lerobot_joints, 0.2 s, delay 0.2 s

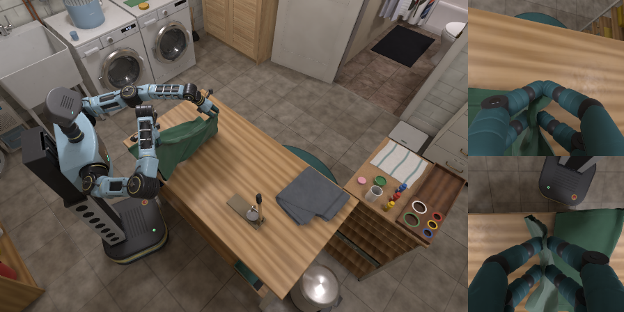R joints 123 43 -87 112 128 -104 -35, 344 -127 287, -9 3 -100, -34 94 6, 0, tips 18 -8 132, 19 8 133, -19 5 133, -19 -10 133. L joints 100 -5 -97 27 -89 64 -32, 725 13 191, 52 -13 -84, 31 -89 34, 0, tips 19 2 131, 19 -7 132, -19 -22 129, -19 -4 128. Torso joints 669. Base. Camera 339 -995 1334, 26 51 -82, 90 -44 1
{"right_j1.pos": 122.9, "right_j2.pos": 43.3, "right_j3.pos": -86.6, "right_j4.pos": 111.5, "right_j5.pos": 128.1, "right_j6.pos": -104.3, "right_j7.pos": -35.3, "right_grip.pos": 0, "right_thumb_x.pos": 18.4, "right_thumb_y.pos": -8.2, "right_thumb_z.pos": 132.4, "right_index_x.pos": 18.6, "right_index_y.pos": 7.8, "right_index_z.pos": 133.0, "right_middle_x.pos": -18.6, "right_middle_y.pos": 5.2, "right_middle_z.pos": 132.5, "right_ring_x.pos": -18.6, "right_ring_y.pos": -10.4, "right_ring_z.pos": 132.9, "left_j1.pos": 100.3, "left_j2.pos": -5.4, "left_j3.pos": -96.8, "left_j4.pos": 27.1, "left_j5.pos": -89.1, "left_j6.pos": 64.4, "left_j7.pos": -31.7, "left_grip.pos": 0, "left_thumb_x.pos": 19.1, "left_thumb_y.pos": 1.9, "left_thumb_z.pos": 130.8, "left_index_x.pos": 18.6, "left_index_y.pos": -7.4, "left_index_z.pos": 131.8, "left_middle_x.pos": -18.6, "left_middle_y.pos": -21.6, "left_middle_z.pos": 129.4, "left_ring_x.pos": -18.6, "left_ring_y.pos": -4.3, "left_ring_z.pos": 127.8, "t1.pos": 669.5, "forward.pos": 0.0, "left.pos": 0.0, "turn_left.pos": 0.0}

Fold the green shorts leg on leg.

{"right_j1.pos": 122.8, "right_j2.pos": 42.9, "right_j3.pos": -86.6, "right_j4.pos": 111.2, "right_j5.pos": 128.1, "right_j6.pos": -104.3, "right_j7.pos": -35.2, "right_grip.pos": 0, "right_thumb_x.pos": 18.7, "right_thumb_y.pos": 20.7, "right_thumb_z.pos": 114.4, "right_index_x.pos": 18.6, "right_index_y.pos": -32.8, "right_index_z.pos": 102.2, "right_middle_x.pos": -18.6, "right_middle_y.pos": -33.8, "right_middle_z.pos": 102.1, "right_ring_x.pos": -18.6, "right_ring_y.pos": 28.9, "right_ring_z.pos": 103.9, "left_j1.pos": 100.6, "left_j2.pos": -3.7, "left_j3.pos": -97.1, "left_j4.pos": 30.0, "left_j5.pos": -89.4, "left_j6.pos": 64.2, "left_j7.pos": -30.3, "left_grip.pos": 0, "left_thumb_x.pos": 19.0, "left_thumb_y.pos": -22.0, "left_thumb_z.pos": 114.6, "left_index_x.pos": 18.6, "left_index_y.pos": 30.3, "left_index_z.pos": 103.9, "left_middle_x.pos": -18.6, "left_middle_y.pos": 10.7, "left_middle_z.pos": 113.7, "left_ring_x.pos": -18.6, "left_ring_y.pos": -30.4, "left_ring_z.pos": 105.7, "t1.pos": 669.5, "forward.pos": 0.0, "left.pos": 0.0, "turn_left.pos": 0.0}
